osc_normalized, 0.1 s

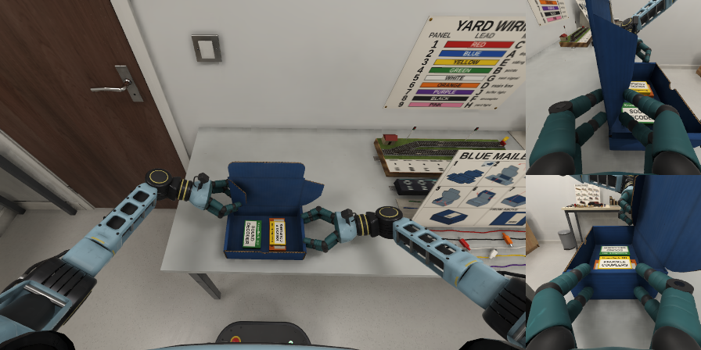R 402 -126 860, 1 96 -29, 100 -1 0, 59, tips 19 -38 131, 19 37 131, -19 38 131, -19 -38 131. L 472 87 904, 0 -93 -37, -100 0 0, 20, tips 18 20 130, 19 -17 130, -19 -16 130, -19 16 129. Base. Head 1 53. Camera 123 2 1503, 60 1 -80, 2 -100 0

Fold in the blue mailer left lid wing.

[0.000, 0.000, 0.000, 0.000, 0.000, 0.000, -0.11, 0.000, 0.000, 0.000, 0.000, 0.000, 0.000, 0.000, 0.000, 0.000, 0.000, 0.000, 0.000, 0.005, -0.007, 0.000, 0.000, 0.000, 0.000, 0.96, 0.000, -0.008, -0.002, 0.000, 0.013, -0.003, 0.000, 0.009, -0.001, 0.000, 0.000, 0.000, 0.000, 0.000, 0.000, 0.000, 0.000]
